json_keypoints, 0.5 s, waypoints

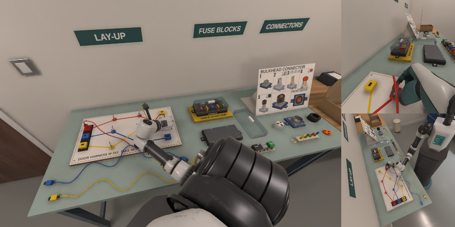R 405 -478 57, 48 -46 -75, -64 -77 6, 5, tips 16 33 124, 15 61 125, 7 45 63, -10 42 56, -22 41 51. Base. Head -52 45. Camera 41 -66 680, 43 -55 -71, -79 -62 0
{"arm": {"points": [348.0, -422.6, 147.4, 413.3, -468.0, 56.7, 397.2, -487.3, 58.2], "thumb": [15.9, 32.8, 124.2], "index": [15.4, 61.1, 125.3], "middle": [6.9, 44.7, 62.5], "ring": [-10.2, 41.9, 56.3], "little": [-21.7, 41.0, 51.0]}, "base": [0.0, 0.0, 0.000], "head": [-0.908, 0.793]}

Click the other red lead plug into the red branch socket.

{"arm": {"points": [342.9, -427.3, 142.3, 409.3, -469.9, 51.3, 397.7, -486.2, 52.7], "thumb": [18.1, 62.4, 111.4], "index": [21.5, 31.1, 111.4], "middle": [6.9, 44.7, 62.4], "ring": [-10.4, 42.1, 56.1], "little": [-21.0, 40.2, 51.5]}, "base": [0.1, 0.0, 0.000], "head": [-0.905, 0.793]}
